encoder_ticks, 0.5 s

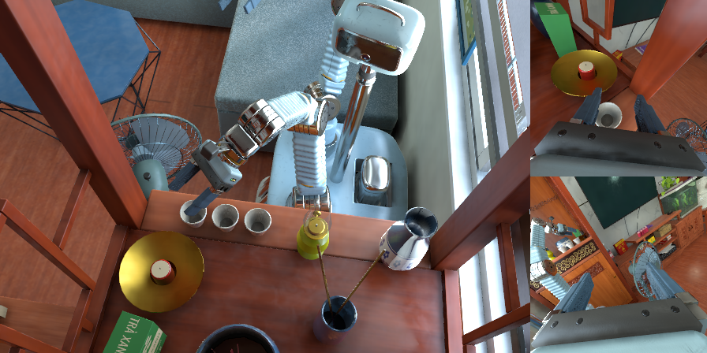R joints -18 -14 -46 97 58 94 101, 378 -316 958, 39 92 -7, 87 -39 -31, 94. L joints 100 -40 23 68 38 75 159, 343 448 1120, 64 56 -53, 66 -75 0, 59. Torso joints 238. Camera 129 848 1966, 6 -49 -87, -99 -14 1
1845,1894,1521,3154,2707,3115,3192,94,3189,1587,2310,2817,2481,2906,3855,59,238

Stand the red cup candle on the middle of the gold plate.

1845,1894,1520,3154,2708,3116,3192,94,3181,1567,2307,2823,2479,2919,3867,59,238
